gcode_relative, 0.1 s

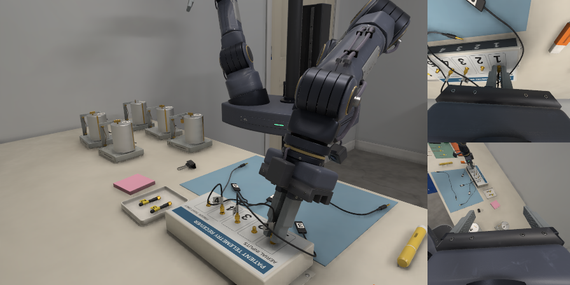R 388 -204 471, 68 43 -59, 71 -58 40, 110. L 716 351 59, 36 -14 -92, 36 93 0, 8. Camera 1085 553 346, -72 -62 -32, -65 76 -4

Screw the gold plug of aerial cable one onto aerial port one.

T2 G91 G1 X-0.3 Y0.4 Z-0.1 A-0.1 B-0.1 C-4.2 S23.2
